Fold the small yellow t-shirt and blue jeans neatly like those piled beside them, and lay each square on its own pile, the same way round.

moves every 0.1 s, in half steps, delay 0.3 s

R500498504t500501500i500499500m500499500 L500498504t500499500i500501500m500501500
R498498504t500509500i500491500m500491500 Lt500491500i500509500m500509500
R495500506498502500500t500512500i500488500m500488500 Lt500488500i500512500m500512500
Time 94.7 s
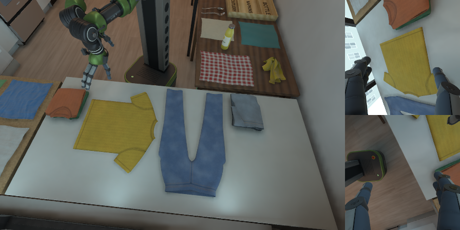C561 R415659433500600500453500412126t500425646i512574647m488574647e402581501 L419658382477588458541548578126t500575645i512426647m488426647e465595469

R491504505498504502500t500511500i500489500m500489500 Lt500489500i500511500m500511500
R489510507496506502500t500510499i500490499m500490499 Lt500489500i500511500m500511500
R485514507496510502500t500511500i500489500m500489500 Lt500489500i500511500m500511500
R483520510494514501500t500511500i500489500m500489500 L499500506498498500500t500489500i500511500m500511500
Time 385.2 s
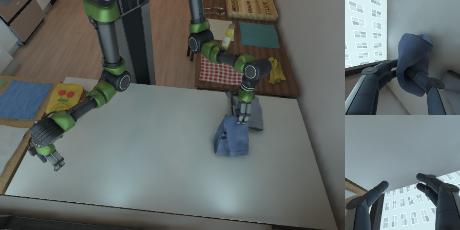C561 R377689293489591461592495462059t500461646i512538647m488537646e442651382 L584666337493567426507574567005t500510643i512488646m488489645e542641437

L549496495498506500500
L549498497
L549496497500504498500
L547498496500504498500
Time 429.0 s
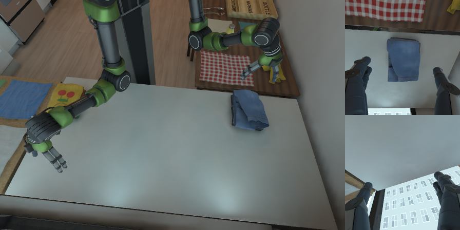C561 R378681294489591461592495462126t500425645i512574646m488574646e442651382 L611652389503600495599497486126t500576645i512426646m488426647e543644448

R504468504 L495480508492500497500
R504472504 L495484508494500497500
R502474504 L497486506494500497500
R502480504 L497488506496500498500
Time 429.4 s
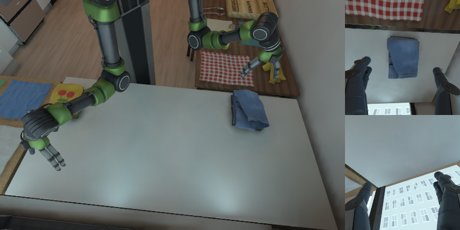C561 R379675295489591461592495462126t500425645i512574646m488574647e442651381 L610648390505599490599494486126t500576645i512426646m488426647e542645449

R502486504
L498496504
hold
hold
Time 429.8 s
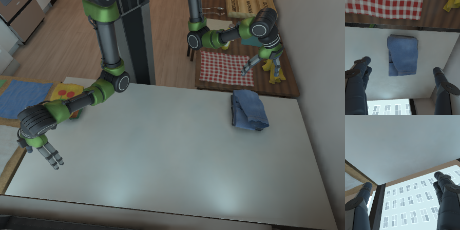C561 R379670295489591461592495462126t500425645i512574646m488574647e441651380 L609645390507599486599491486126t500576645i512426646m488426647e542645450

hold
hold
hold
hold
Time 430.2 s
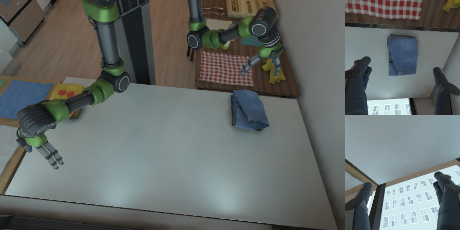C561 R380670295489591461592495462126t500425645i512574646m488574647e441651380 L609645390507599486599491486126t500576645i512426646m488426647e542645450

hold
hold
hold
hold
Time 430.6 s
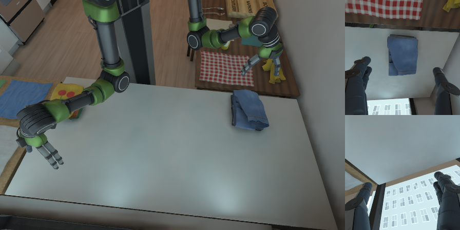C561 R380670295489591461592495462126t500425645i512574646m488574647e441651380 L609645390507599486599491486126t500576645i512426646m488426647e542645450

hold
hold
hold
hold
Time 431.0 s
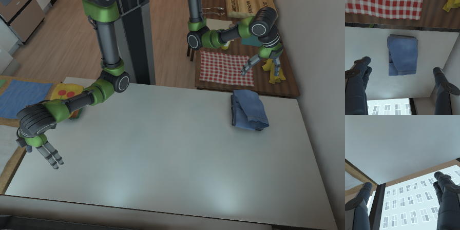C561 R380670295489591461592495462126t500425645i512574646m488574647e441651380 L609645390507599486599491486126t500576645i512426646m488426647e542645450

done
